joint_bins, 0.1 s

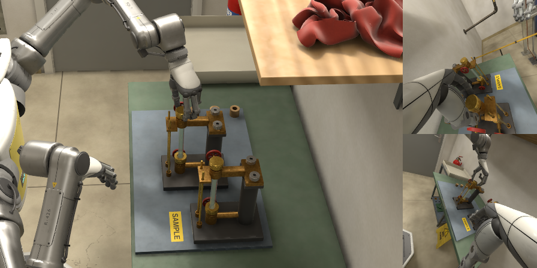R joints 43 89 15 132 -63 93 -153, 312 -260 298, 0 0 -100, 79 61 0, 104, tips 9 -10 133, 25 112 135, 7 113 135, -11 113 131. L joints 114 62 -84 112 115 -52 9, 586 46 281, 0 2 -100, -43 90 1, 44, tips 14 -21 134, 26 -81 136, 7 -81 136, -11 -43 71. Torso joints 630. Base. Camera 385 -1311 1472, 14 72 -68, 99 -14 5

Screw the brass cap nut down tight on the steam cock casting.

128 128 128 128 128 128 128 255 128 128 128 128 128 128 128 128 128 128 128 128 138 126 115 138 99 124 188 109 128 128 128 128 128 128 128 128 128 128 128 128 128 128 128 128
